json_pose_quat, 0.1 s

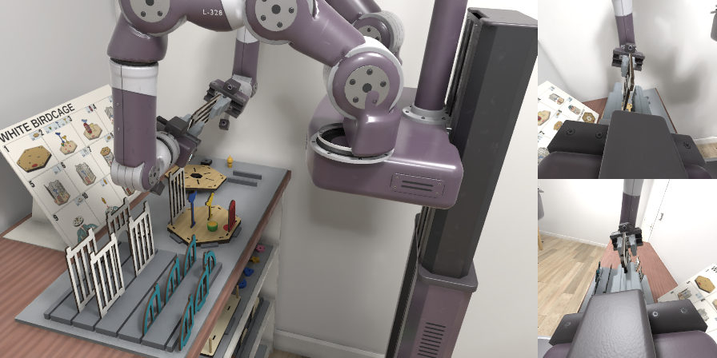R 398 -57 295, 1 100 0, 92 -1 40, 3. L 400 47 294, -1 -100 0, -91 1 -41, 20. Base. Camera 29 847 625, 22 -86 -46, -96 -27 4
{"right": {"position": [0.398, -0.057, 0.295], "rotation": [0.383, -0.390, -0.591, -0.593], "gripper": 0.003}, "left": {"position": [0.400, 0.047, 0.294], "rotation": [0.388, 0.382, -0.594, 0.593], "gripper": 0.020}, "base": [0.000, 0.000, 0.000]}

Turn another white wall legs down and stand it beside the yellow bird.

{"right": {"position": [0.398, -0.060, 0.296], "rotation": [0.382, -0.390, -0.590, -0.594], "gripper": 0.000}, "left": {"position": [0.400, 0.050, 0.294], "rotation": [0.386, 0.382, -0.594, 0.593]}}
